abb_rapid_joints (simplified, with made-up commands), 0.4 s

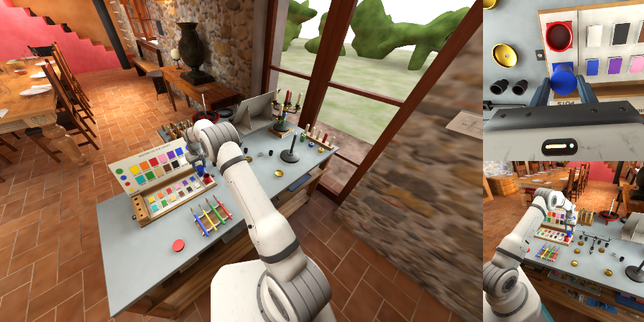R joints -24 56 66 -1 57 -5, 687 278 80, 1 -1 -100, -49 87 -1, 46. Torso joints 448. Base. Camera 5 138 745, 72 -11 -68, -15 -99 0
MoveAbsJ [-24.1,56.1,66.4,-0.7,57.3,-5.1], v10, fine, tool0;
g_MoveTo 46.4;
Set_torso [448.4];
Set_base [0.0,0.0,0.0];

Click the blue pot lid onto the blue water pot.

MoveAbsJ [-24.2,58.1,65.9,-0.7,55.9,-5.1], v30, fine, tool0;
g_MoveTo 36.5;
